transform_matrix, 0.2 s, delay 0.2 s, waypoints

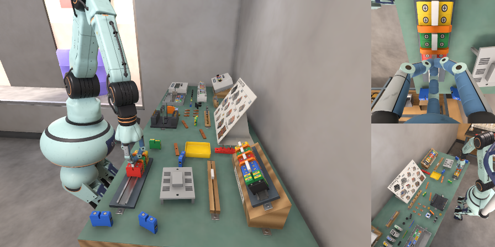R 225 -292 911, 0 -1 -100, 78 -63 0, 0, tips 0 -4 146, 6 4 146, -4 5 146. Base. Camera 369 -856 1328, 8 90 -44, 100 -8 1
matrix: 0.628 0.778 -0.002 0.225 0.778 -0.628 -0.007 -0.292 -0.006 0.003 -1.000 0.911; gripper: 0.000; thumb: 0.000 -0.004 0.146; index: 0.006 0.004 0.146; middle: -0.004 0.005 0.146
base: 0.000 0.000 0.000

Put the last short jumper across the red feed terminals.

matrix: 0.629 0.777 0.006 0.227 0.777 -0.629 0.001 -0.293 0.004 0.004 -1.000 0.892; gripper: 0.067; thumb: 0.000 0.036 0.107; index: -0.038 -0.022 0.086; middle: 0.040 -0.023 0.084
